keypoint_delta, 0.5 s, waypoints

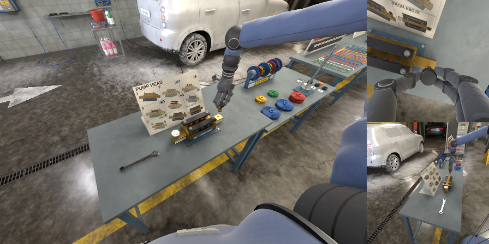R 223 537 663, 0 100 -1, 72 1 69, 27, tips 0 -26 176, 15 23 178, -15 24 178. Base. Head -15 46. Camera 695, 0 73 69, 100 0 0

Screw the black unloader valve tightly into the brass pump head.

R502533503511501511488501493t500514495i500487496m500488496 B500500500
